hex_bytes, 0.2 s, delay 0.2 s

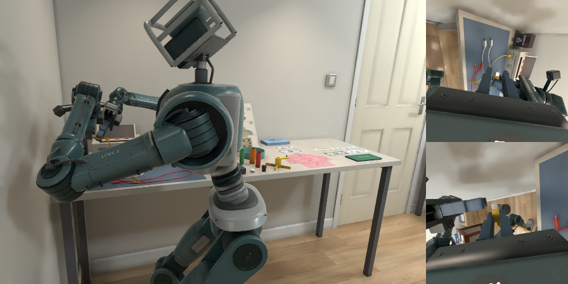R -404 248 1018, -13 63 -77, -35 70 62, 14. L -425 226 982, -30 71 63, -13 -69 71, 23. Base. Camera 460, 1 24 97, 100 -3 0

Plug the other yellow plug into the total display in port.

8799477BB6E887B93FFFF87156B6F093085B63DCB0800800800
